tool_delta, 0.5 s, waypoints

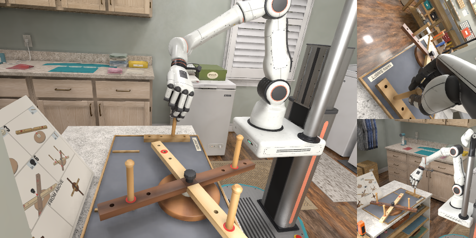R 4 321 812, -28 95 -10, 34 0 -94, 0, tips 21 57 175, 35 83 178, 8 71 175, -14 57 87, -30 57 78. Camera 448, 2 39 92, 100 -6 0

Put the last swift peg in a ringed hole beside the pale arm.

R466536468500500499500t503528489i495478492m500490495r499502494l500502495
